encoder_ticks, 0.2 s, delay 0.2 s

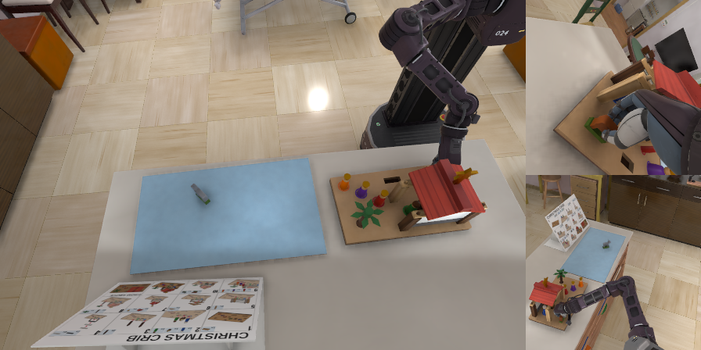R joints 106 65 -123 106 51 -53 53, 526 -326 804, 0 -24 -97, 100 3 -1, 11, tips 13 27 104, 20 50 105, 5 51 105, -9 36 47, -18 35 43. Torso joints 534. Base. Camera 929 -825 1597, -48 -3 -87, 7 99 -7
3249,2785,646,3257,2628,1444,2654,11,13,27,104,20,50,105,5,51,105,-9,36,47,-18,35,43,534,0,0,2048

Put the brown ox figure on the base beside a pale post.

3233,2781,646,3252,2612,1452,2667,0,15,46,97,18,39,101,5,43,101,-9,36,46,-18,35,43,534,0,0,2048
